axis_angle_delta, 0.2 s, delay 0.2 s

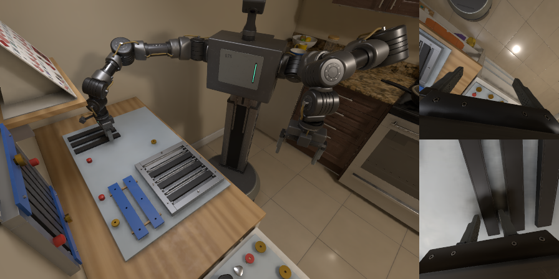R 555 -540 882, 0 0 -100, -42 -91 0, 41. L 517 345 1119, 0 0 -100, 0 100 0, 110. Base. Camera 1106 262 1621, -69 -28 -66, -41 91 4

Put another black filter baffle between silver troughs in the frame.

right position: 0.0 0.0 0.0; gripper: 2.0
base: 0.0 0.0 0.0
